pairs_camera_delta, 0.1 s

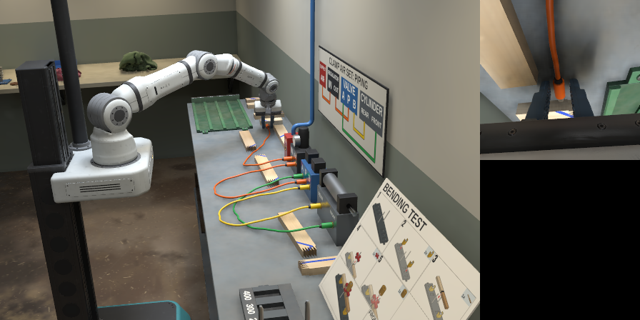R 121 -153 2425, 2 72 69, -100 6 -3, 25. Base. Camera 755, -4 -93 -36

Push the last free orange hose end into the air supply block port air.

position x=+0 y=+1 z=+0 rotation rx=-0.1 ry=+0.0 rz=+0.0 grip=-25
